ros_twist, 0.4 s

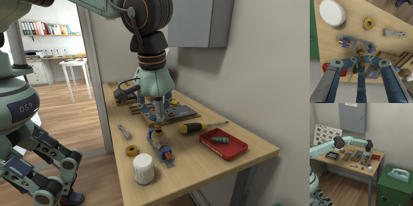R 621 -223 106, 5 21 -98, -19 96 20, 7, tips 0 -11 145, 11 6 146, -9 6 145. Camera 622 -576 296, -2 92 -38, 100 1 -3

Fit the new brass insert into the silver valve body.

twist: {linear: {x: 0.003, y: 0.003, z: -0.015}, angular: {x: 0.00, y: 0.00, z: 0.00}}
gripper: {position: 0.010}
thumb: {thumb_x: 0.000, thumb_y: 0.000, thumb_z: 0.000}
index: {index_x: 0.000, index_y: 0.000, index_z: 0.000}
middle: {middle_x: 0.000, middle_y: 0.000, middle_z: 0.000}
